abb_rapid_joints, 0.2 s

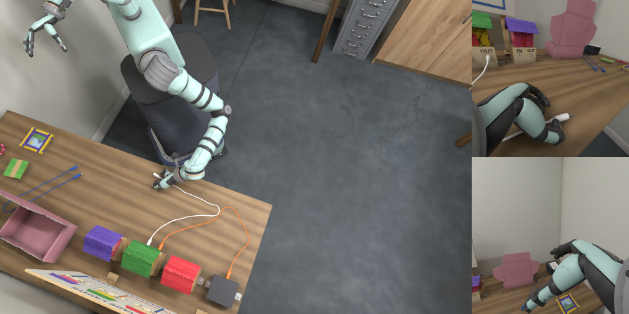R joints 131 58 -71 137 -142 78 -58, 354 68 442, 20 75 -63, 96 -4 26, 81, tips 13 -10 103, 18 89 104, 3 90 105. L joints -30 19 48 114 113 -82 29, 233 462 19, 32 -70 -64, -86 -49 11, 17, tips 14 -19 91, 14 -60 92, 5 -37 62. Torso joints 224. Base. Camera 134 970 1210, -18 -34 -92, -89 46 0
T_ROB_R: MoveAbsJ [131.0,57.9,-71.5,136.7,-142.4,78.2,-58.5], vmax, fine, tool0;
T_ROB_R: g_MoveTo 80.6;
T_ROB_R: Set_thumb [12.6,-10.3,103.3];
T_ROB_R: Set_index [17.8,89.0,104.3];
T_ROB_R: Set_middle [3.4,89.6,105.3];
T_ROB_L: MoveAbsJ [-29.9,18.9,48.2,113.6,112.7,-82.3,28.9], vmax, fine, tool0;
T_ROB_L: g_MoveTo 17.1;
T_ROB_L: Set_thumb [13.6,-18.8,90.6];
T_ROB_L: Set_index [14.1,-60.0,91.6];
T_ROB_L: Set_middle [5.3,-37.0,62.4];
Set_torso [223.6];
Set_base [0.0,0.0,0.0];

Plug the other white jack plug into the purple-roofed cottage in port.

T_ROB_L: MoveAbsJ [-28.9,16.6,46.5,114.2,109.9,-80.9,28.3], vmax, fine, tool0;
T_ROB_L: g_MoveTo 17.3;
T_ROB_L: Set_thumb [13.3,-18.3,90.6];
T_ROB_L: Set_index [14.1,-60.3,91.5];
T_ROB_L: Set_middle [5.2,-36.9,63.0];
